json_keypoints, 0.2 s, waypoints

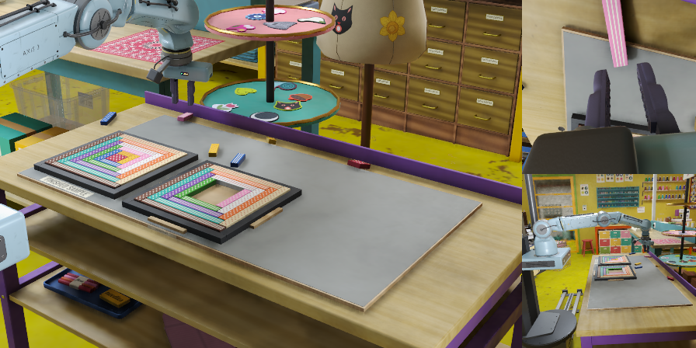R 783 137 783, 4 8 -100, 41 -91 -5, 25. Base. Camera -443 -1038 1352, 72 55 -41, 61 -80 -1
{"arm": {"points": [777.9, 128.0, 902.1, 773.9, 157.8, 783.7, 792.5, 116.8, 781.4]}, "base": [0.0, 0.0, 0.000]}

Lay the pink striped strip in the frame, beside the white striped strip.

{"arm": {"points": [778.4, 127.3, 897.1, 774.7, 157.2, 778.7, 793.0, 115.9, 776.4]}, "base": [0.0, -0.1, 0.000]}
